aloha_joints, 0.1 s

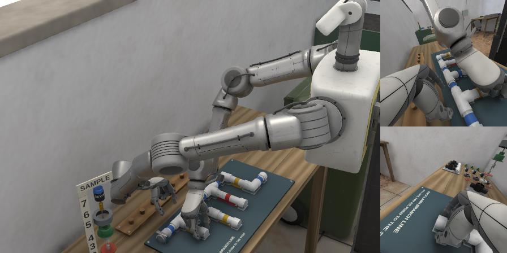R joints 77 6 -125 73 5 10 100, 431 205 30, -33 5 -94, 16 99 -1, 28, tips 14 20 134, 17 81 136, 7 47 71, -11 45 63. L joints 71 37 -123 51 -11 65 79, 578 181 76, -39 5 -92, 14 99 0, 35, tips 13 -15 134, 16 -86 136, 7 -46 80, -11 -43 71. Torso joints 923. Base. Camera -135 1336 1245, 40 -75 -52, -89 -45 -4
[1.247, 0.639, -2.151, 0.899, -0.199, 1.140, 1.371, 0.33, 0.013, -0.015, 0.134, 0.016, -0.086, 0.136, 0.007, -0.046, 0.080, -0.011, -0.043, 0.071, 1.342, 0.105, -2.183, 1.276, 0.089, 0.174, 1.739, 0.27, 0.014, 0.020, 0.134, 0.017, 0.081, 0.136, 0.007, 0.047, 0.071, -0.011, 0.045, 0.063, 0.923, 0.000, 0.000, 0.000]

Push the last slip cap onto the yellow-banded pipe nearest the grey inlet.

[1.246, 0.638, -2.151, 0.899, -0.199, 1.140, 1.371, 0.33, 0.014, -0.016, 0.134, 0.016, -0.086, 0.136, 0.007, -0.046, 0.080, -0.011, -0.043, 0.072, 1.384, 0.127, -2.176, 1.335, 0.091, 0.156, 1.758, 0.34, 0.013, 0.015, 0.134, 0.017, 0.087, 0.136, 0.006, 0.047, 0.078, -0.011, 0.043, 0.070, 0.923, 0.000, 0.000, 0.000]
